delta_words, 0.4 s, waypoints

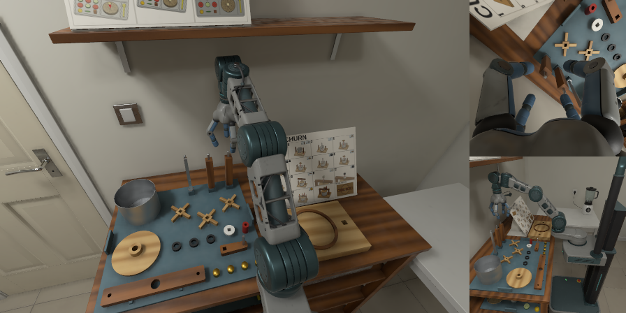R -19 439 657, 0 100 -1, -97 0 -23, 80, tips 0 -47 158, 51 0 158, 0 52 158, -52 0 158. Base. Head -13 38. Camera 709, 0 62 79, 100 0 0

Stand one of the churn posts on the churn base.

R left 6 down 26 away 5 tipaway 0 close 36t500518500i481500500m500481500r519500500 B500500500 E501500
